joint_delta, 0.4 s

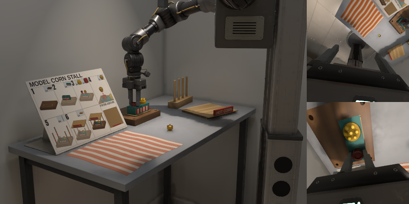R joints 75 42 -112 85 -58 -8 68, 504 -355 90, 0 0 -100, -91 42 0, 31. L joints 134 12 -85 129 -70 41 -143, 311 57 545, 0 0 -100, 0 -100 0, 110. Torso joints 905. Base. Camera 144 1375 519, 15 -96 -23, -99 -15 0

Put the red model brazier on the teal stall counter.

R502502501505497500502515
